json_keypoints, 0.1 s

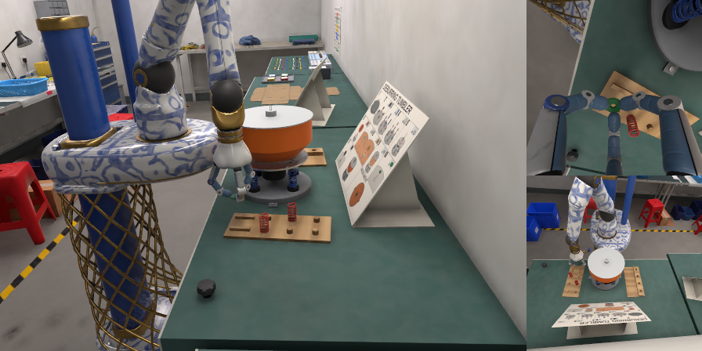R 293 -210 70, 0 0 -100, 99 -10 0, 18, tips 0 -18 132, 13 9 132, -14 8 132. Base. Camera 449 -1065 506, -9 91 -40, 100 7 -6
{"arm": {"points": [292.6, -209.4, 190.0, 274.0, -207.8, 70.0, 311.3, -211.6, 70.0], "thumb": [0.0, -17.7, 132.0], "index": [13.5, 8.6, 132.4], "middle": [-14.4, 8.3, 132.2]}, "base": [0.0, 0.0, 0.000]}

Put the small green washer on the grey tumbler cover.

{"arm": {"points": [293.2, -208.4, 241.8, 281.5, -207.5, 121.8, 304.0, -209.8, 121.7], "thumb": [0.0, -14.4, 130.2], "index": [9.6, 6.2, 130.3], "middle": [-10.9, 6.5, 130.1]}, "base": [0.0, 0.1, 0.000]}
